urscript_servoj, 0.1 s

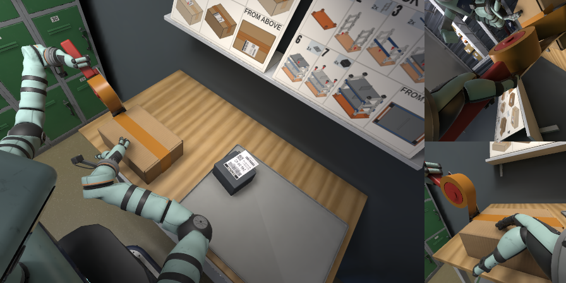R joints 76 -1 -76 101 31 -92 163, 356 278 116, 7 79 -61, 100 -5 6, 81, tips 13 -10 103, 18 89 104, 6 90 105. L joints 33 50 44 65 160 -116 -97, 511 511 278, 93 -36 0, 34 89 -32, 0, tips 69 -36 85, 16 -28 71, 5 -27 68. Torso joints 212. Base. Camera 214 -205 793, 50 30 -82, 64 -76 11
servoj([1.3231, -0.0210, -1.3191, 1.7610, 0.5446, -1.6059, 2.8415]) # right
rq_move(0) # right
set_thumb([0.013, -0.010, 0.103]) # right
set_index([0.018, 0.089, 0.104]) # right
set_middle([0.006, 0.090, 0.105]) # right
servoj([0.5727, 0.8798, 0.7709, 1.1431, 2.7982, -2.0201, -1.6926]) # left
rq_move(255) # left
set_thumb([0.069, -0.036, 0.085]) # left
set_index([0.016, -0.028, 0.071]) # left
set_middle([0.005, -0.027, 0.068]) # left
set_torso([0.212])
set_base([0.000, 0.000, 0.0000])

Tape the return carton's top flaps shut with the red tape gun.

servoj([1.3129, -0.0236, -1.3165, 1.7421, 0.5793, -1.5767, 2.8381]) # right
rq_move(24) # right
set_index([0.018, 0.089, 0.105]) # right
set_middle([-0.007, 0.064, 0.106]) # right
servoj([0.5758, 0.8256, 0.8149, 1.1499, 2.7807, -1.9994, -1.6602]) # left
set_thumb([0.058, -0.053, 0.083]) # left
set_index([0.016, -0.025, 0.065]) # left
set_middle([0.005, -0.025, 0.062]) # left
set_base([0.000, 0.000, -0.0002])
